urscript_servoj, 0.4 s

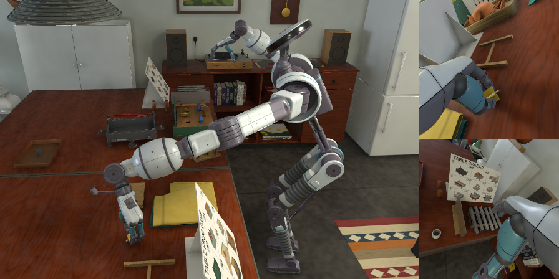R joints 14 76 50 120 69 -99 37, 529 -598 411, 0 1 -100, 91 -40 0, 119, tips 22 -30 142, 30 146 143, 6 147 144. L joints 120 58 -120 44 82 -93 127, 672 854 99, 0 0 -100, 78 -63 0, 11, tips 22 -42 153, 34 -74 154, 9 -72 155. Torso joints 418. Base. Camera 220 1829 1069, 14 -87 -47, -99 -17 1
servoj([0.2469, 1.3309, 0.8648, 2.0932, 1.2022, -1.7212, 0.6517]) # right
rq_move(0) # right
set_thumb([0.022, -0.030, 0.142]) # right
set_index([0.030, 0.146, 0.143]) # right
set_middle([0.006, 0.147, 0.144]) # right
servoj([2.1007, 1.0117, -2.0902, 0.7601, 1.4266, -1.6274, 2.2146]) # left
rq_move(232) # left
set_thumb([0.022, -0.042, 0.153]) # left
set_index([0.034, -0.074, 0.154]) # left
set_middle([0.009, -0.072, 0.155]) # left
set_torso([0.418])
set_base([0.000, 0.000, 0.0000])

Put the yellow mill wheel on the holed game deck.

servoj([0.2467, 1.3323, 0.8634, 2.0929, 1.2024, -1.7202, 0.6529]) # right
servoj([2.1593, 1.0327, -2.0734, 0.7912, 1.3904, -1.6846, 2.2028]) # left
rq_move(255) # left
set_thumb([0.023, -0.051, 0.150]) # left
set_index([0.033, -0.070, 0.153]) # left
set_middle([0.008, -0.065, 0.152]) # left
set_base([0.000, 0.000, 0.0001])
